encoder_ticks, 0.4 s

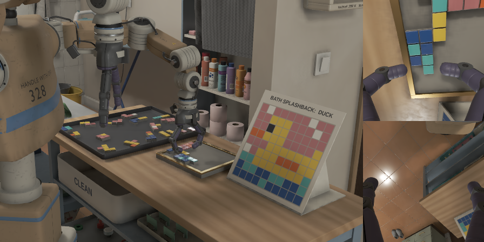R joints 155 29 -126 108 -77 51 67, 336 -270 357, 0 0 -100, 0 100 0, 126, tips 0 -74 146, 0 74 147. L joints 94 27 -111 73 -70 8 1, 467 274 55, 2 -3 -100, 73 69 -1, 42, tips 0 30 131, 0 -29 131. Torso joints 522. Base. Camera 563 -1319 688, -7 95 -32, 100 8 1
3809,2383,615,3276,1178,2624,2807,126,0,-74,146,0,74,147,3114,2354,787,2880,1253,2142,2058,42,0,30,131,0,-29,131,522,0,0,2048

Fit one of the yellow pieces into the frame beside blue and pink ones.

3809,2383,615,3276,1178,2624,2807,126,0,-74,146,0,74,147,3190,2482,715,2927,1252,2193,1686,42,0,30,131,0,-29,131,522,0,0,2048
